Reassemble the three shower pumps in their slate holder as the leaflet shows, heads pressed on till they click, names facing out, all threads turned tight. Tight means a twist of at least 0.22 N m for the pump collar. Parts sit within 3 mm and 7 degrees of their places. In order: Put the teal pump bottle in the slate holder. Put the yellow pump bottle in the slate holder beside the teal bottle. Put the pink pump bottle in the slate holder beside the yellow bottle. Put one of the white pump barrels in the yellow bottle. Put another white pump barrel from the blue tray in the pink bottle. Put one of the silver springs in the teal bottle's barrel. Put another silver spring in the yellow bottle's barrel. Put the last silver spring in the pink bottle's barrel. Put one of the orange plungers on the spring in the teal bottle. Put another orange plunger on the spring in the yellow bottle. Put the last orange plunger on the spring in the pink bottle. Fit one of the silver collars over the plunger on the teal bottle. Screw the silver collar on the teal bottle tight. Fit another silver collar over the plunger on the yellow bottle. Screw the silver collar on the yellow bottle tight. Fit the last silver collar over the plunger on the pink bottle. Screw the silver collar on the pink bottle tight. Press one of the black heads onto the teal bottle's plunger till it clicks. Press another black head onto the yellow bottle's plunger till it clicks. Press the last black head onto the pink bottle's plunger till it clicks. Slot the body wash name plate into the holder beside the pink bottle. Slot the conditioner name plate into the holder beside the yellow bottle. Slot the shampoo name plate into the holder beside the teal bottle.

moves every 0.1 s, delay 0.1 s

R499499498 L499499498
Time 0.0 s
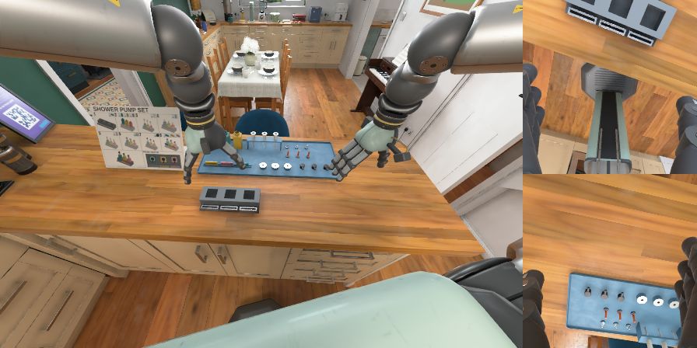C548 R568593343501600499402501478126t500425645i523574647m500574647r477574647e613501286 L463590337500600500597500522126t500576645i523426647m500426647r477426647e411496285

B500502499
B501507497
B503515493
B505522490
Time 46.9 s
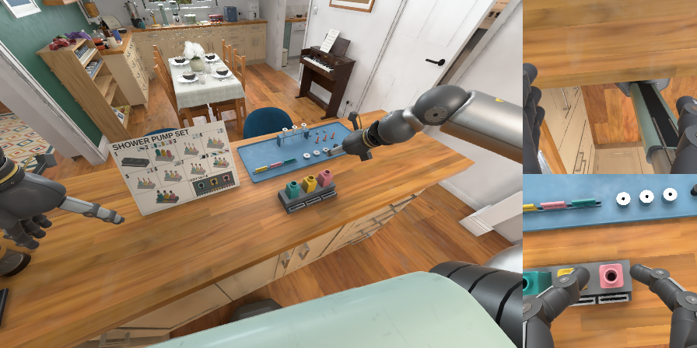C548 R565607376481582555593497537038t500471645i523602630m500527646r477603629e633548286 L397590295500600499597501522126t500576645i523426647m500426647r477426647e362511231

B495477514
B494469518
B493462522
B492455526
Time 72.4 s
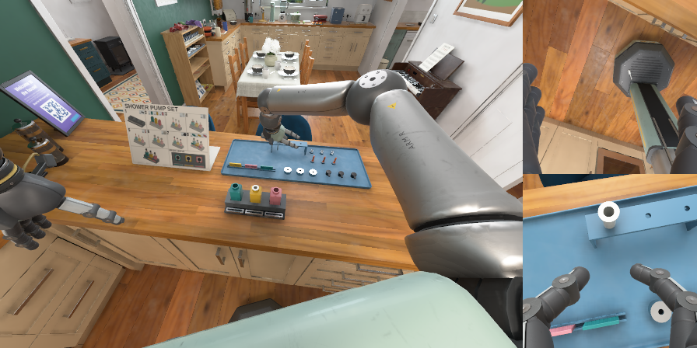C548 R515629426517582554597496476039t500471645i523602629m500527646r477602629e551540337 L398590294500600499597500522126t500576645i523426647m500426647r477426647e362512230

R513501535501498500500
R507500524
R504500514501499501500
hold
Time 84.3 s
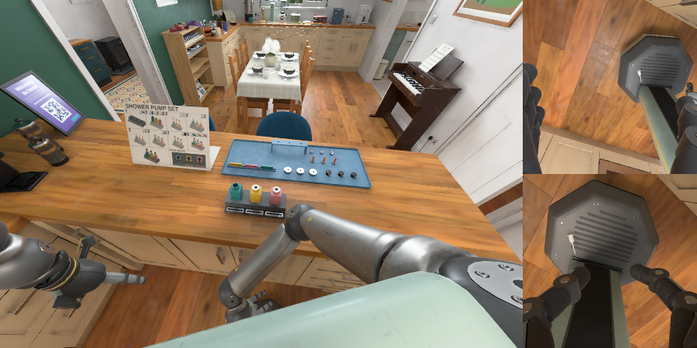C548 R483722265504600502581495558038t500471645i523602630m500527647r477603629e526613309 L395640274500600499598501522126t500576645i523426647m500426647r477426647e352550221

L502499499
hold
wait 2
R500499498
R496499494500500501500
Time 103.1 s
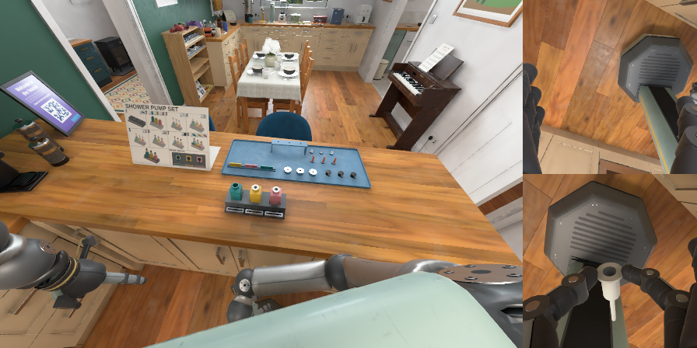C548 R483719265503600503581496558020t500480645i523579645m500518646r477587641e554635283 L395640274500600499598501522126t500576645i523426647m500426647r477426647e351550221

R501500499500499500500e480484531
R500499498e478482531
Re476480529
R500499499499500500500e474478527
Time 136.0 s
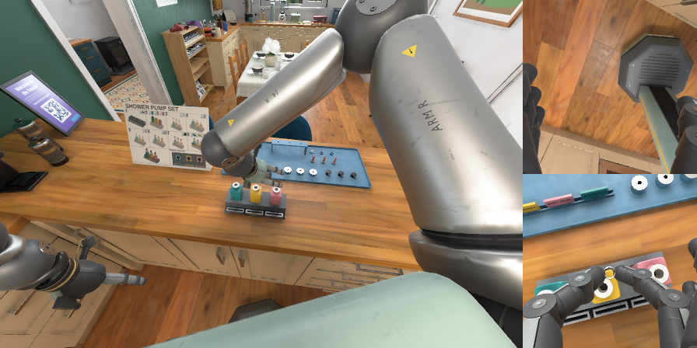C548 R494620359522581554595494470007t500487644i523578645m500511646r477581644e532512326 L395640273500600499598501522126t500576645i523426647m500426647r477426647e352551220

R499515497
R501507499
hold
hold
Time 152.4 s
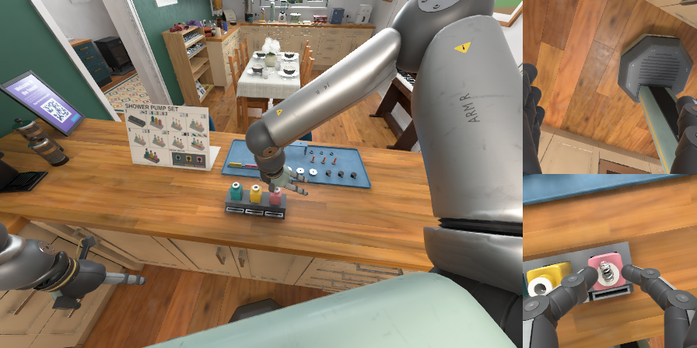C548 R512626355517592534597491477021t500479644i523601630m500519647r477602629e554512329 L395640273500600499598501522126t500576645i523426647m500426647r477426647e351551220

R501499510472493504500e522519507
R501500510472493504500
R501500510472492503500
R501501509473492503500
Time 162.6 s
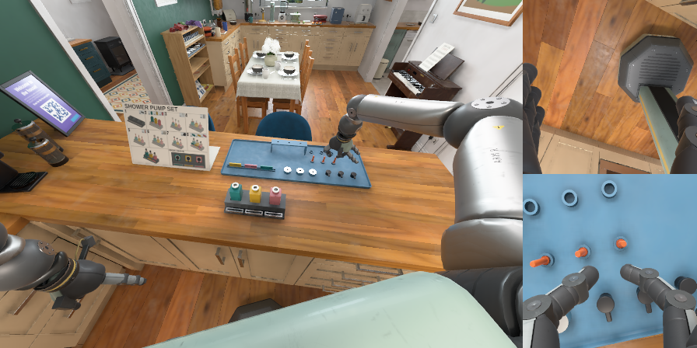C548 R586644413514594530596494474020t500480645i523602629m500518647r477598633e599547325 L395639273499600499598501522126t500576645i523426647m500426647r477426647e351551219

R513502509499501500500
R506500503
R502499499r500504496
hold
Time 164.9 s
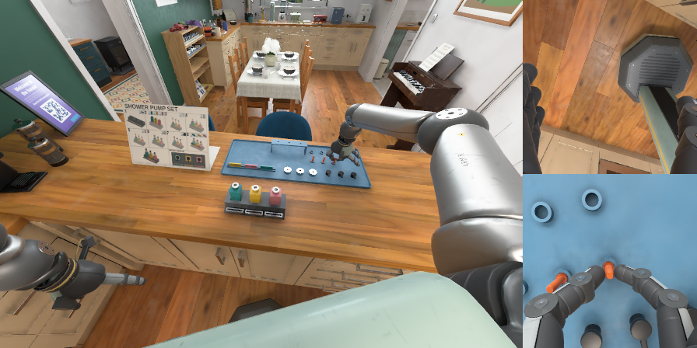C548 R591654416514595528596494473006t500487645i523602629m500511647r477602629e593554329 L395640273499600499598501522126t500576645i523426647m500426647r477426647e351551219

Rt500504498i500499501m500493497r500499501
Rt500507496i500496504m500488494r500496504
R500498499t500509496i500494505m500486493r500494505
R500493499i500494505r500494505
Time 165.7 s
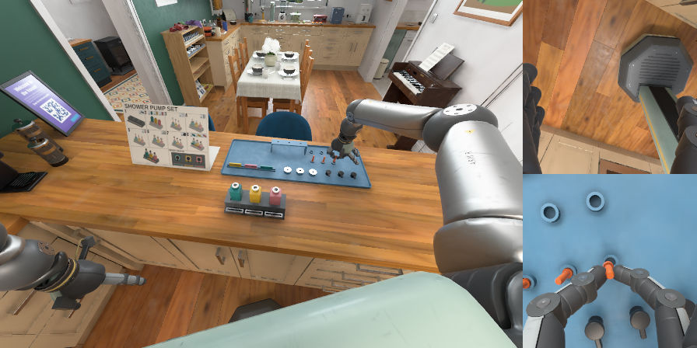C548 R589648415514595528596494473003t500489645i523595636m500509647r477595636e594551328 L395639273499600499598501522126t500576645i523426647m500426647r477426647e351551219

R450482475
R445485473i500496503r500496502
R445485473i500495503r500496502
R446486473499501500500i500497502r500496502e482489508
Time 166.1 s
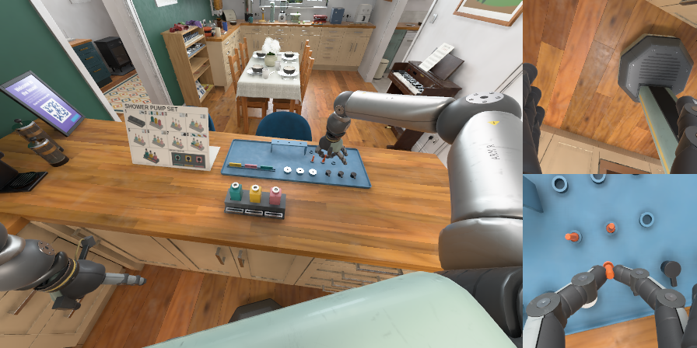C548 R569640406514595529596494473003t500489645i523589640m500509647r477588640e595545327 L395639273499600499598501522126t500576645i523426647m500426647r477426647e351551219

R446486473i500500499r500495502
R445486472i500499500r500495502
R445486472r500495502
R446486472i500495502r500496502e465485511
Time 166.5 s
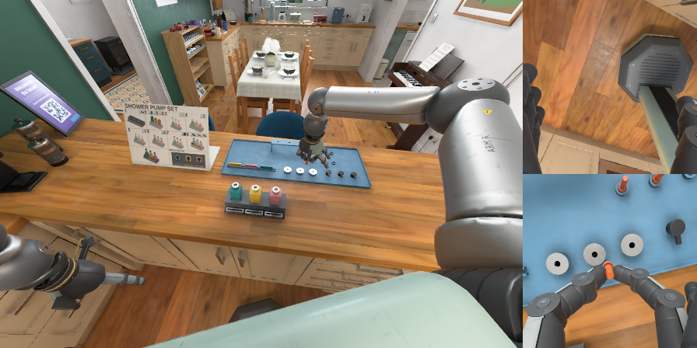C548 R546634395515595528596493472003t500489645i523585642m500509647r477582643e588540330 L395639273499600499598501522126t500576645i523426647m500426647r477426647e351551219

R446486472e460478509
R445485472i500495502e455475507
R445486472i500496502e452474504
R446486473e449473500
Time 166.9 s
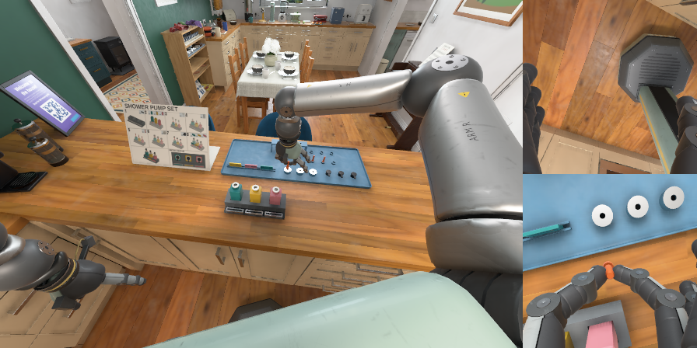C548 R522628383515595528596493472003t500489645i523580644m500509647r477578645e572532334 L395639273499600499598501522126t500576645i523426647m500426647r477426647e351551219

R447486473e448477497
R447485472499500500500e450482495
R448486472e449482491
R448486473e449486488
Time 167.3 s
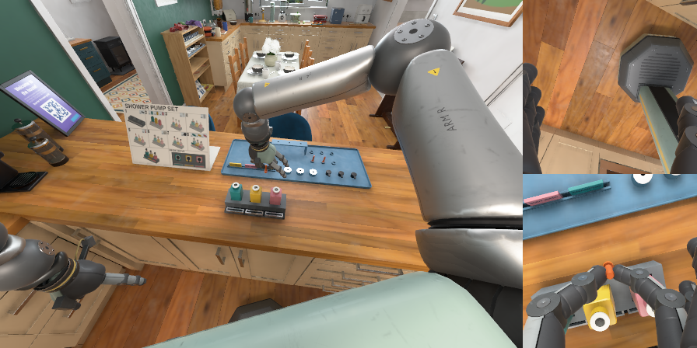C548 R498622372515595528596493471003t500489645i523578645m500509647r477578645e551522333 L395640273500600499598501522126t500576645i523426647m500426647r477426647e352551220

R449487474e450488485
R456496477e455493485
R466504482e464501490
R482510490e479508497
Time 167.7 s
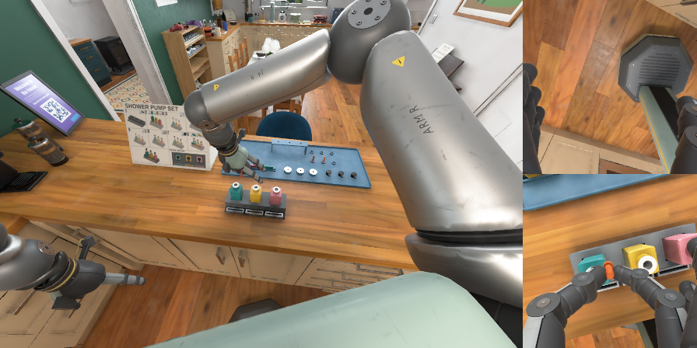C548 R477618361516595528595493471003t500489645i523577645m500509647r477578645e530516327 L395639273500600499598501522126t500576645i523426647m500426647r477426647e352551220

R495512496e490509501
R502509499
hold
hold
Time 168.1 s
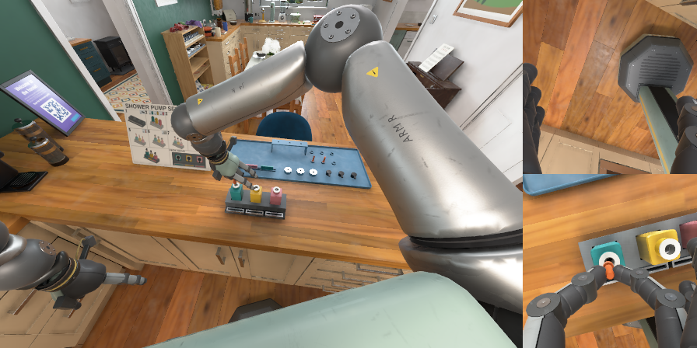C548 R472622359515595528595493471003t500489645i523577645m500509647r477578645e524519326 L395640273500600499598501522126t500576645i523426647m500426647r477426647e352550220

hold
hold
hold
R503499500
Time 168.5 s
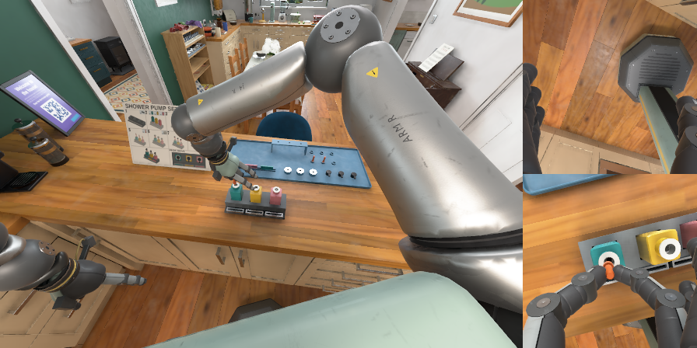C548 R472622359515595528596493471003t500489645i523577645m500509647r477578645e524519326 L395640273500600499598501522126t500576645i523426647m500426647r477426647e352551220

hold
hold
R502499499
hold
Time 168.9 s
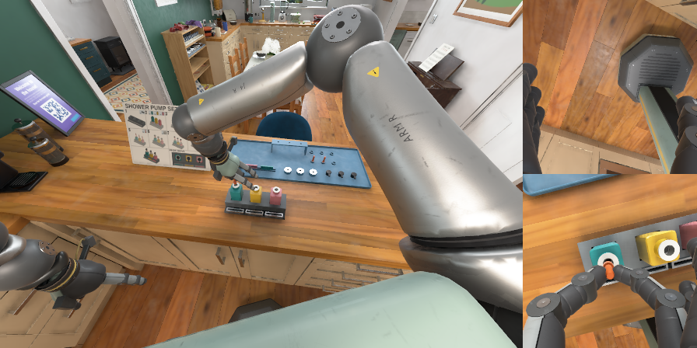C548 R472622359515595528596493471003t500489645i523577645m500509647r477578645e525519326 L395640273500600499598501522126t500576645i523426647m500426647r477426647e352550220

hold
R502503499
R503507500
R502508500
R501507500
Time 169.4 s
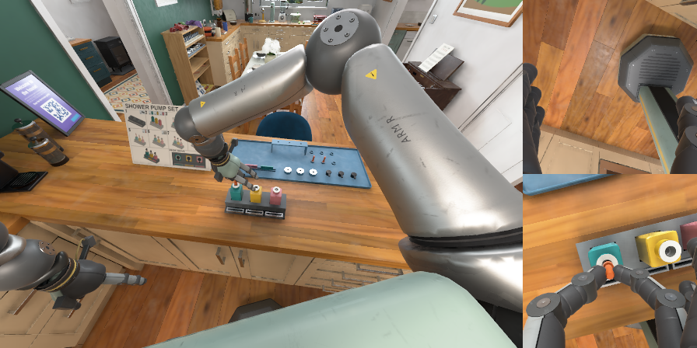C548 R472624359515595528596493471003t500489645i523577645m500509647r477578645e525520327 L395640273500600499598501522126t500576645i523426647m500426647r477426647e352551220

R501504499
hold
hold
R502501498
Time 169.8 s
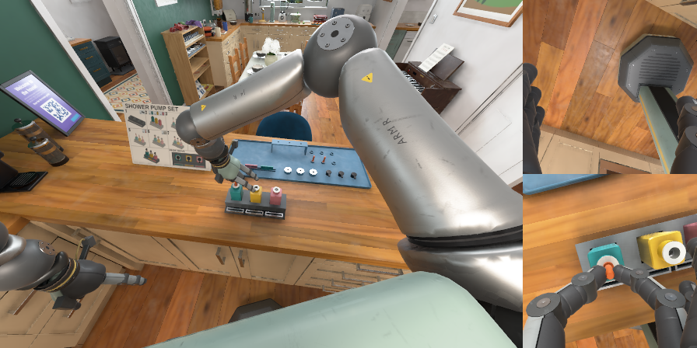C548 R472626359515595528596493471003t500489645i523577645m500509647r477578645e524521327 L395640273500600499598501522126t500576645i523426647m500426647r477426647e352551220

R502503499
R501504499
R501503499t500506498m500490496
R501502499t500502499m500496499
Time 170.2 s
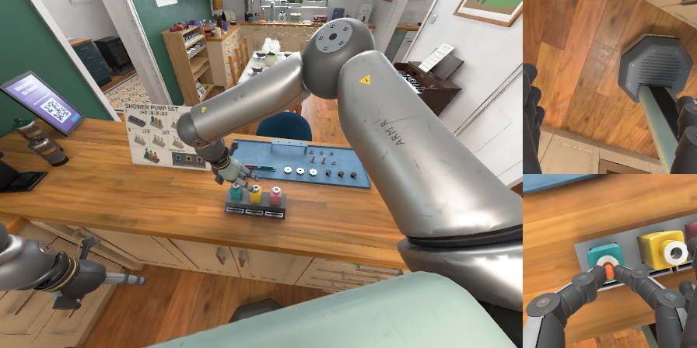C548 R472627359515595528596493471003t500489645i523577645m500509647r477578645e524522327 L395640273500600499598501522126t500576645i523426647m500426647r477426647e352551220

Rt500499500m500501500
hold
Rt500499500
Rt500499500m500501500
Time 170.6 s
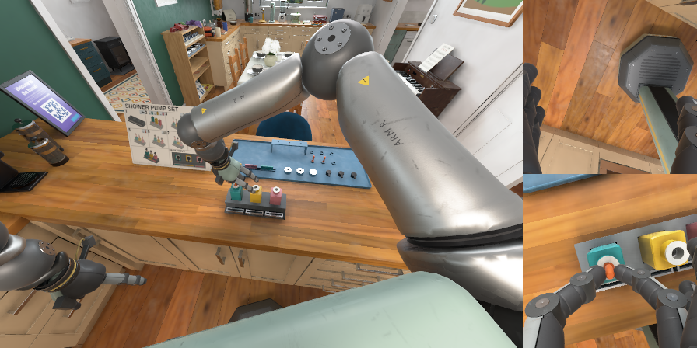C548 R472628359515595528596493471006t500487645i523577645m500511647r477578645e524522327 L395640273500600499598501522126t500576645i523426647m500426647r477426647e352551220

Rt500497500m500503500
Rt500493499i500508496m500507499r500508496
Rt500494500i500514492m500506500r500514492
Ri500514492r500516490
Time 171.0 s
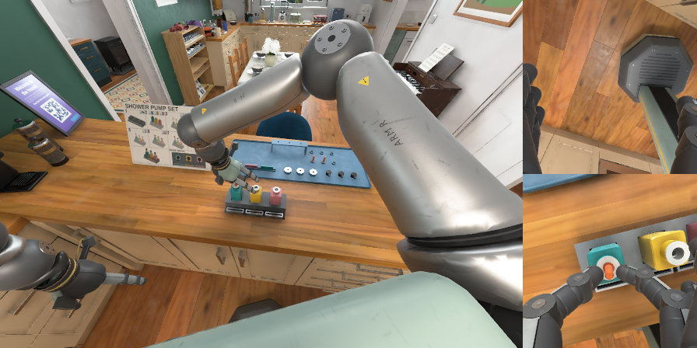C548 R472628359515595528596493471014t500483645i523581644m500515646r477582643e524522327 L395640273500600499598501522126t500576645i523426647m500426647r477426647e352550220

Ri500513491m500502500r500513491
Ri500511492r500510493
Ri500509494
Rr500505496
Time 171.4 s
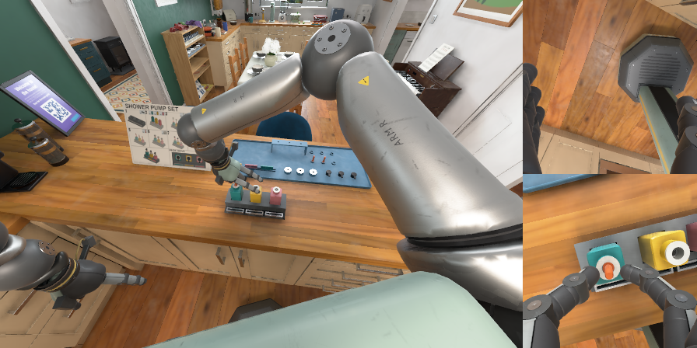C548 R472628359515595528596493471019t500481645i523597633m500518646r477598633e524522327 L395640273500600499598501522126t500576645i523426647m500426647r477426647e352551220

Ri500504497r500504497
hold
hold
R502493499
R503486500
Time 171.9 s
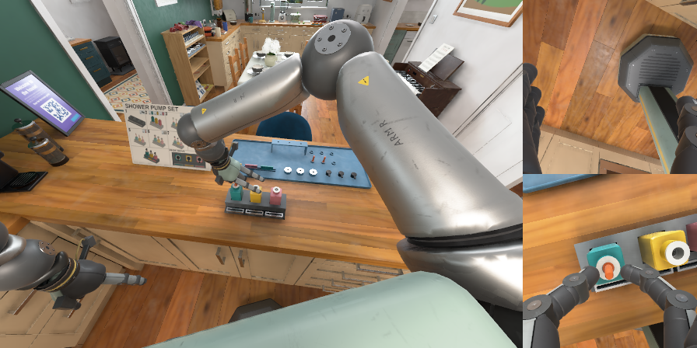C548 R472628359515595528596493471020t500481645i523603629m500518646r477603629e524522327 L395640273500600499598501522126t500576645i523426647m500426647r477426647e352550220

R509477503
R518474508
R534486518
R548503525
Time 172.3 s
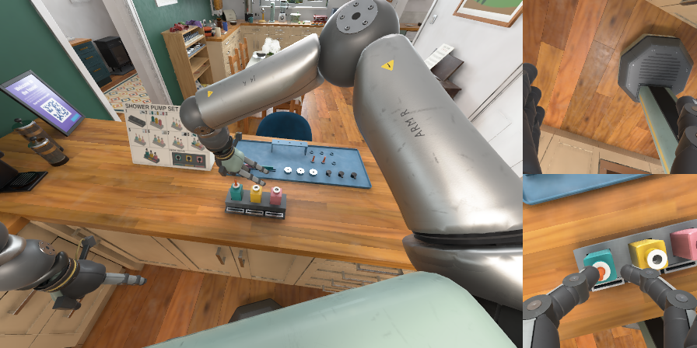C548 R477619362515595528596493471020t500481645i523603629m500518646r477602629e529517327 L395640273500600499598500522126t500576645i523426647m500426647r477426647e352551220

R554512530
R554514530e538504507
R554513529e539509507
R552512527e542517508
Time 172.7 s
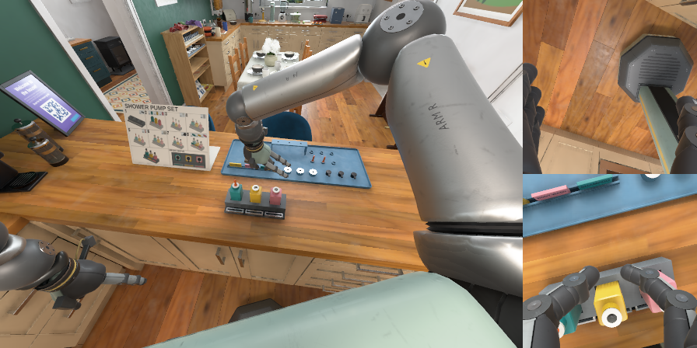C548 R500624375515595528596493471020t500481645i523603629m500518646r477602629e546517330 L395640273500600499598501522126t500576645i523426647m500426647r477426647e351550219

R553513527e543521507
R554513529e542522504
R554513530501500500500e541525502
R554514529e540530501
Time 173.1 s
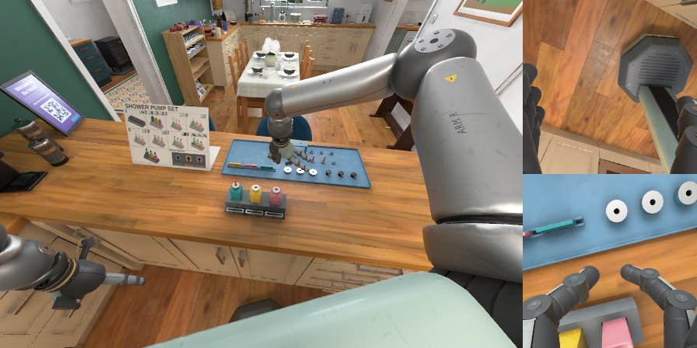C548 R522630387515595527596493472020t500481645i523603629m500518646r477602629e564525333 L395640273500600499598501522126t500576645i523426647m500426647r477426647e352551219

R554514528e534527499
R554514529e530523496
R553513529e524522496
R553512528e518520497
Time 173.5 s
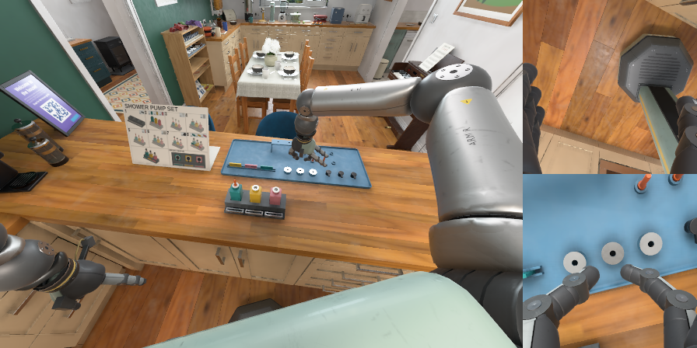C548 R548637402515595527596493472020t500481645i523603629m500518646r477602629e582539332 L395639273500600499598501522126t500576645i523426647m500426647r477426647e351551219

R553513528e515521497
R551513527e510520498
R548512524
R539509521
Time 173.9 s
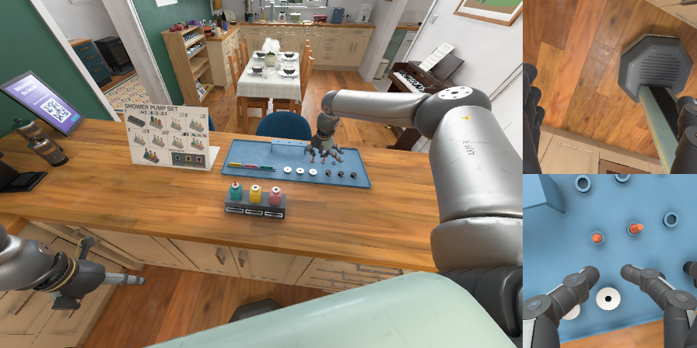C548 R567642412515595527596493472020t500481645i523603629m500518646r477602629e587545331 L395639273500600499598501522126t500576645i523426647m500426647r477426647e351551219

R527506514
R516503508
R507500503501499500500
hold
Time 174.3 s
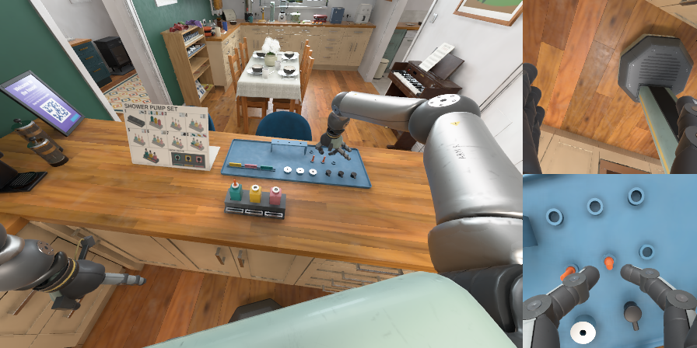C548 R578645418514595527596494472020t500481645i523603629m500518646r477602629e586549332 L395639273499600499598501522126t500576645i523426647m500426647r477426647e351551219

hold
hold
R500500499
hold
R500502499
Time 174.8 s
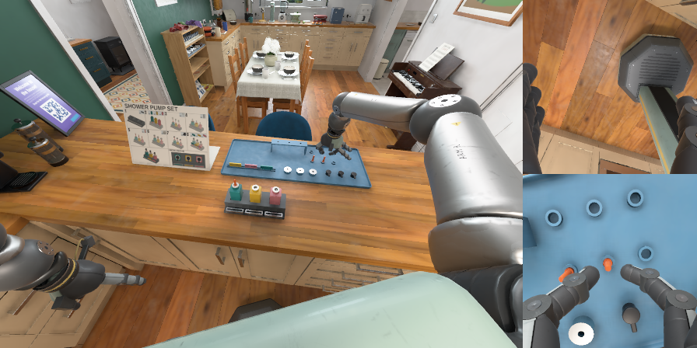C548 R578645418514595528596494473020t500481645i523603629m500518646r477602629e587549332 L395639273500600499598501522126t500576645i523426647m500426647r477426647e351551219

R500505498
R500510498500501500500
R500514499
R500515499t500504500m500497500
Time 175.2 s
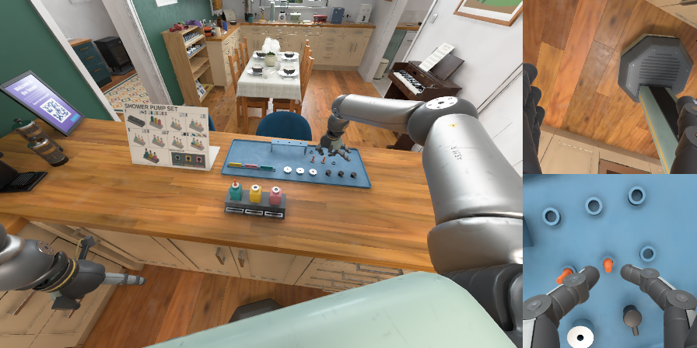C548 R578648418514595528596494472020t500481645i523603629m500518646r477602629e586550332 L395639273500600499598501522126t500576645i523426647m500426647r477426647e351551219

R500513498t500505500m500495500
R500508499t500505500
Rt500505500m500495500
R501499498t500505500m500495500
